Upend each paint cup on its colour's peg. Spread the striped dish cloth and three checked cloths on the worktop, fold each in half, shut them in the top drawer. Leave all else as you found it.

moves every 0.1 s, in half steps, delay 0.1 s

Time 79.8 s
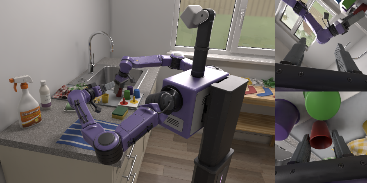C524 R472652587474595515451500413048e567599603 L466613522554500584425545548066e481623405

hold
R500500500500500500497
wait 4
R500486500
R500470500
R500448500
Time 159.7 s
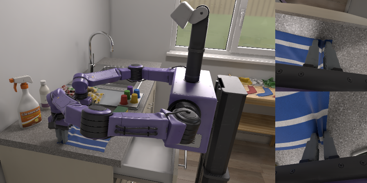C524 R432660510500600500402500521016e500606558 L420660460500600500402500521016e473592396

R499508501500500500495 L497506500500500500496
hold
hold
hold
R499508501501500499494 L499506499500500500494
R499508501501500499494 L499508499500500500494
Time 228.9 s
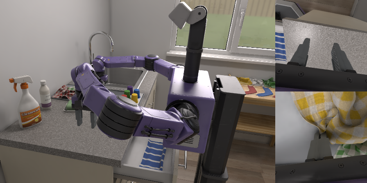C524 R441659592500600500401500512002e525600592 L454626442499600500402499521050e494569368

R493508501
hold
hold
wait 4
R499498501
R499492499
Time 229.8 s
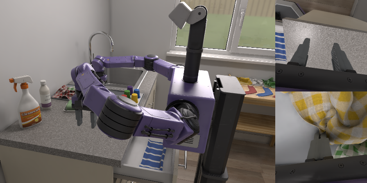C524 R440659592500600500401500512002e524600592 L454626442499600500402499521050e494569368

R497480497
R499468496500498500500
R499456493
R499452493
R498450491
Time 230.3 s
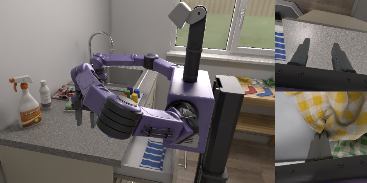C524 R440654592500600500401500511002e524598591 L454626442500600500402500521050e494569368

R496452493
R496454493
R498458494
R499464493
R499472496
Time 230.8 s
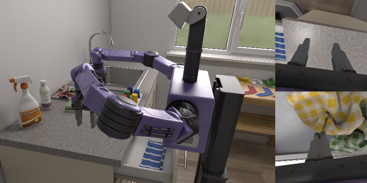C524 R439644590500600500401500511002e523594591 L454626442500600500402500521050e494569368

R500482497
hold
hold
hold
R499488499501500504500
R498476494502502509500
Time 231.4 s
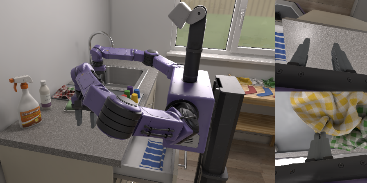C524 R439642590500600500401500511002e523592590 L454626442500600500402500521050e494569368

R496460490502502514500
R497448487503504519500
R495438486503504521500
R495432486504504523500
R494422484504504526500
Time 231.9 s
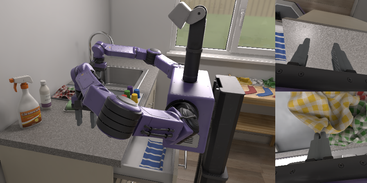C524 R439634588490599502401490513002e527590592 L454626442500600500402500521050e494569368

R494418481504506526500
R494412478503506527500
R496408477503506527500e521488508
R496406477504504529500
R496404477505504527500
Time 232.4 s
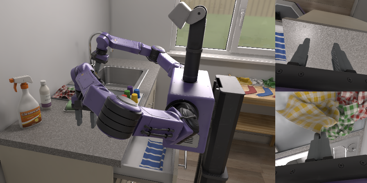C524 R437617584472596505405472516002e532586595 L454626442500600500402500521050e494569368

R496406477504504526500
R497408476504506526500
R497412476503504524500
R500414476503504521500
R504418475502502517500 L500500503507500499500
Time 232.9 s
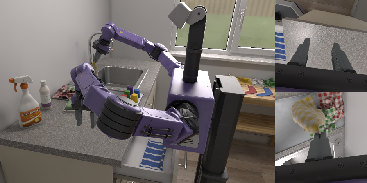C524 R436598579455589510413454518002e535582595 L454626442500600500402500521050e494569368

R512420471502502514500 L498500507511500498500
R517420468502500511500 L497500508519500497500
R523420466502500509500 L497500511522500494500
R525422465502500509500 L494498514524500494500
R526428463502500509500e499474490 L493498517527500495500
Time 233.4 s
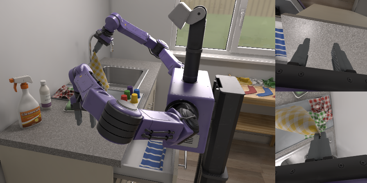C524 R439581574446583512419445518002e536577594 L453626444501600509402499521050e494572366

R525438462502500509500 L492498518530500495500
R525450459 L493498519533500495500
R521468452 L492498521534500494500
R517486444499500499500 L492496521536500492500
R514498434499500496500 L490496522536500492500
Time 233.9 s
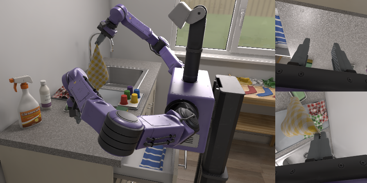C524 R444569565442580513421440517002e536572592 L452625448506595529402499521050e495577362

R511502428498500494500 L489498521537500491500
R510504421499500493500 L489496521537500491500
R509502417 L490496519539500492500
R510502411499500493500 L492494521537500494500
R508502407 L492494521537500494500
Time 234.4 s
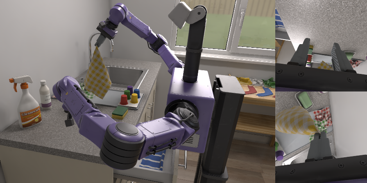C524 R446568551445582512419443517002e533568587 L450625452512584553402500521050e497583358

R507504405498500494500 L492494521536500492500
R506504407498500494500e461484457 L490494519533500492500
R506504407498500494500 L491494516532498493500
R504504408 L492494515532498493500
R504504411499498496500 L494494514530500495500
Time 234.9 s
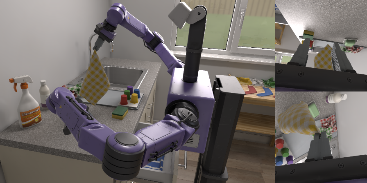C524 R447569531448585511417447518002e526563579 L448623456516568572402500521050e497589356

R505504412500498494500 L495494512527500495500
R505504418 L494494511523500496500
R503504425499500496500 L494496508520500496500
R503502434499500496500 L497496505
R504502441
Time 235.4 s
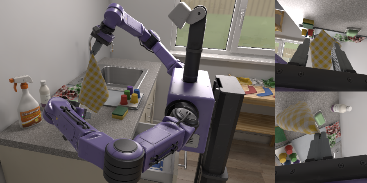C524 R448570514451587511415450518002e519559569 L447622459518552583402500521050e498592355

R503502449499500496500
R502502460
R502500475
hold
hold
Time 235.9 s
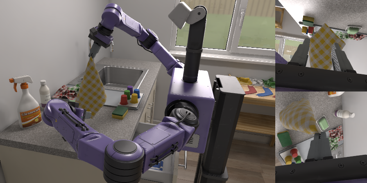C524 R448570503453588511414452518002e516557561 L447622459518550585402500521050e498593355

hold
hold
hold
hold
hold
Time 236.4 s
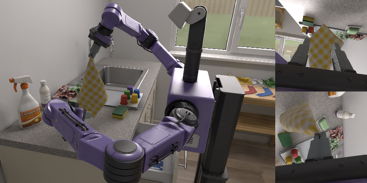C524 R448570503453588510414452518002e516557561 L447622459518550585402500521050e498593355

hold
hold
hold
hold
hold
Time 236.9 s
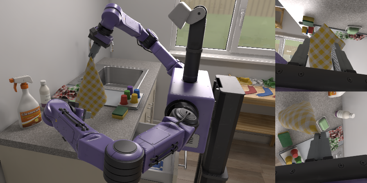C524 R448570503453588510414452518002e516557561 L447622459518550585402500521050e498593355

hold
hold
hold
hold
hold
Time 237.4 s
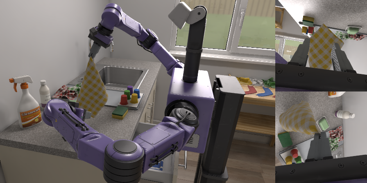C524 R448570503453588510414452518002e516557561 L447622459518550585402500521050e498593355

hold
hold
hold
hold
hold
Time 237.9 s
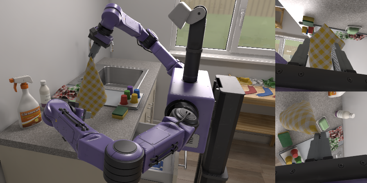C524 R448570503453588510414452518002e516557561 L447622459518550585402500521050e498593355

hold
hold
hold
hold
hold
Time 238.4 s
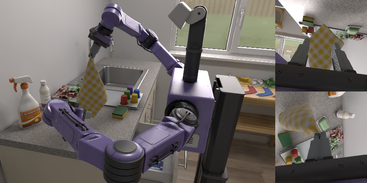C524 R448570503453588510414452518002e516557561 L447622459518550585402500521050e498593355

hold
hold
hold
hold
hold
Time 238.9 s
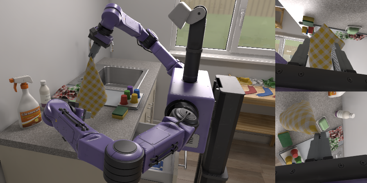C524 R448570503453588510414452518002e516557561 L447622459518550585402500521050e498593355

hold
hold
hold
hold
hold
